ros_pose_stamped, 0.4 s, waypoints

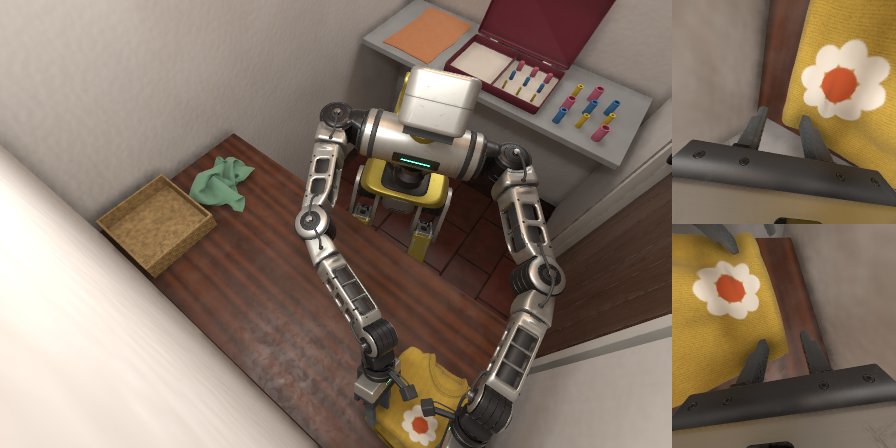R 660 64 930, 53 24 -81, 81 -43 40, 44. L 715 203 930, 50 -15 -85, -79 34 -52, 44. Base. Camera 731 -43 1811, -49 -12 -86, -29 96 3
right_pose: {position: {x: 0.6597, y: 0.0642, z: 0.9300}, orientation: {x: 0.790, y: 0.531, z: 0.302, w: 0.051}}
right_gripper: {position: 0.0439}
left_pose: {position: {x: 0.7149, y: 0.2031, z: 0.9302}, orientation: {x: -0.536, y: 0.800, z: -0.208, w: 0.171}}
left_gripper: {position: 0.0443}
base: {forward: 0.0000, left: 0.0000, turn_left: 0.000}

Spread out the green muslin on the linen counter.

right_pose: {position: {x: 0.6640, y: 0.0544, z: 0.9726}, orientation: {x: 0.798, y: 0.534, z: 0.277, w: 0.042}}
right_gripper: {position: 0.0499}
left_pose: {position: {x: 0.7210, y: 0.1966, z: 0.9731}, orientation: {x: -0.540, y: 0.806, z: -0.186, w: 0.155}}
left_gripper: {position: 0.0503}
base: {forward: 0.0000, left: -0.0001, turn_left: 0.000}
